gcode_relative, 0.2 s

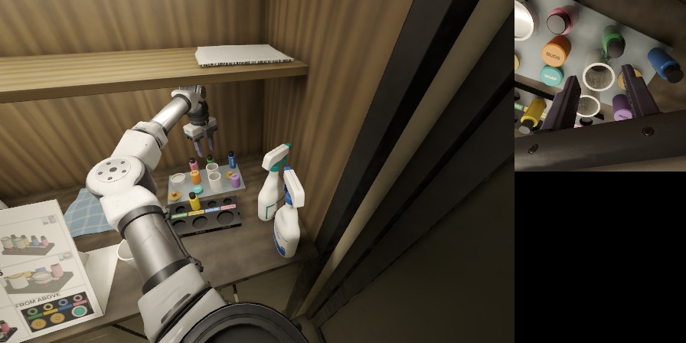R 881 89 218, 0 0 -100, 70 -72 0, 46. Base. Camera 253 -13 648, 74 -12 -67, -16 -99 0

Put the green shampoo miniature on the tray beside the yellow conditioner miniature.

G91 G1 X16.0 Y-3.9 Z-14.7 A0.0 B-0.1 C-0.5 S46.0
